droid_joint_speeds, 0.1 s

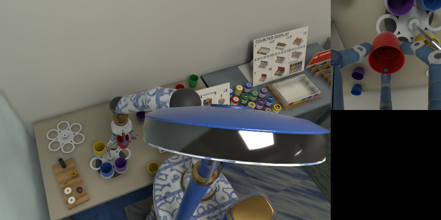R joints -37 18 0 117 0 45 -14, 374 236 198, 0 0 -100, 62 78 0, 49, tips 0 -31 146, 29 17 146, -29 17 146. Torso joints 581. Base. Camera -230 369 1298, 51 -28 -82, -39 -92 7

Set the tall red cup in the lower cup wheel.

[-0.07, 0.29, 0.03, 0.12, -0.02, -0.41, 0.11, 0.76, 0.000, 0.000, 0.000, 0.000, 0.000, 0.000, 0.000, 0.000, 0.000, 0.001, 0.000, 0.000, 0.00]
